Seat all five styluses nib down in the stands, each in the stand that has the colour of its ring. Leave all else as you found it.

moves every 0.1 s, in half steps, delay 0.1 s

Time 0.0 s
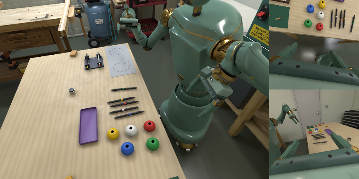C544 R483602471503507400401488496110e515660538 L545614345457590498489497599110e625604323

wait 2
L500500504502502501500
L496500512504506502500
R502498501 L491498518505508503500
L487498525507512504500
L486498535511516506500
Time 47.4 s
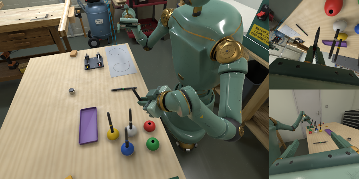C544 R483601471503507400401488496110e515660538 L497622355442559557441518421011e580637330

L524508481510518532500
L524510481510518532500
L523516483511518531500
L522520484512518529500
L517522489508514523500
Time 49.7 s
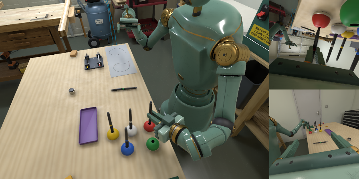C544 R483601471503507400401488496110e515660538 L505633349441526576421500439011e586656345

L502510501
L502510501
L500510500
L500510500
L500510500
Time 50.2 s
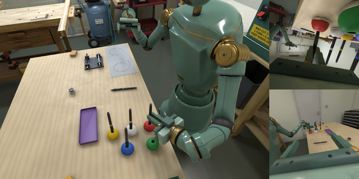C544 R483601471503507400401488496110e515660538 L505637349441526576421500439011e587657347

L502510501
L502508501
L500498500
hold
hold
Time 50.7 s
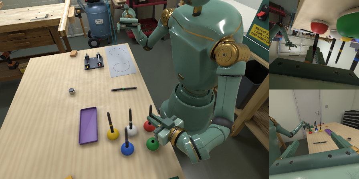C544 R483602471503507400401488496110e515660538 L505638349441526576421500439011e587657347

hold
hold
L502500501
L502500501500500500523
hold
hold
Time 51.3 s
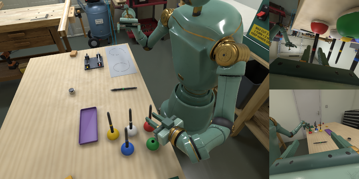C544 R483601471503507400401488496110e515660538 L505638349441526576421500439034e587657347

hold
hold
L511492488499498497500
L525482470497494494500
L539466453493488487500
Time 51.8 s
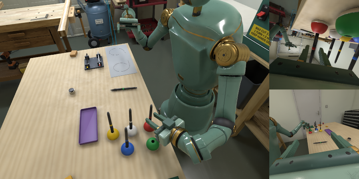C544 R483602471503507400401488496110e515660538 L507637347440527575422501438034e588657346

L546450443491484482500
L534438457492480477500e536446449
L515430481490478477500e520444454
L492426507488478476500e505436453
L477428526489478474500e493428453
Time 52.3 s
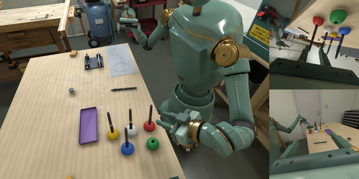C544 R483601471503507400401488496110e515660538 L513620337435548559437510423034e597640330

L468432540491478475500e479422455
L461434547490478477500e467416460
L460444551491478479500e453420469
L461452552492480480500e443428479
L462460555492482480500e431436489
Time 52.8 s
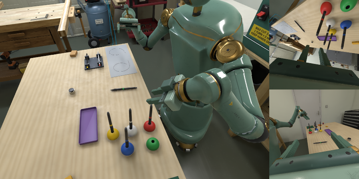C544 R483602471503507400401488496110e515660538 L504605348438566542455513412034e591622322

L459464560492482480500e421436499
L455472569491480479500e412436508
L452480574491480479500e407434519
L451496580492480477500e406440528
L453510586490480477500e408444537
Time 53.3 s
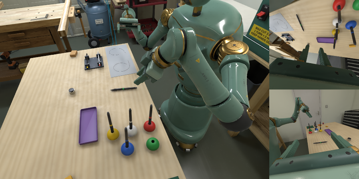C544 R483602471503507400401488496110e515660538 L492598365447581524475513404034e569604322

L454526587491482479500e413458545
L458540584491484482500e423474548
L463554578493486483500e431488550
L467564575492488485500e437500551
L471572573493490487500e442512551
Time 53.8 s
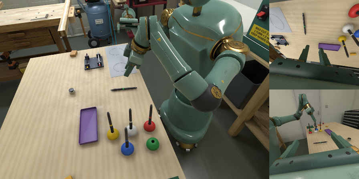C544 R483601471503507400401488496110e515660538 L480611389461592508495506400034e544594337

L474576570495490488500e449522550
L475582564497490489500e452530552
L479584561497492489500e458536550
L483590554496494491500e465544549
L484592548495494493500e473550547
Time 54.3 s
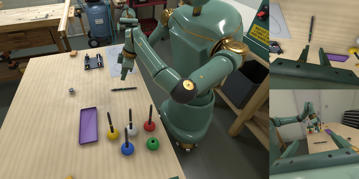C544 R483602471503507400401488496110e515660538 L475630404470595501504502400034e534600347

L490578536498496495500e481544535
L497560523500498496500e492538520
L499536511e496526512
L500512504500500500500e500512504
hold
